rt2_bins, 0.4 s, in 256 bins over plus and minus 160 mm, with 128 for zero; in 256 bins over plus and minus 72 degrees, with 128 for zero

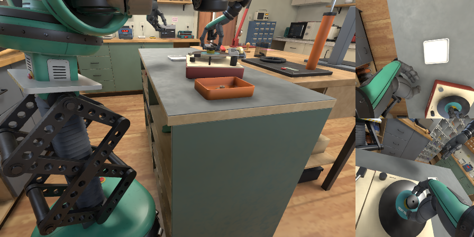R 600 -178 968, -1 0 -100, -26 97 0, 50, tips 15 14 124, 24 79 125, 6 80 125, -10 40 66, -22 39 59. L 587 132 1050, 0 -82 -57, 0 -57 82, 14, tips 15 -32 125, 24 -61 125, 6 -61 125, -10 -40 66, -21 -39 60. Base. Camera -158 -676 1057, 65 60 -47, 69 -73 1

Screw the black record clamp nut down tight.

0 129 127 128 128 128 127 161 128 133 128 128 122 128 128 122 128 128 128 128 128 128 128 128 128 128 128 128 128 217 128 128 128 128 128 128 128 128 128 128 128 128 128 128 128 128 128 128
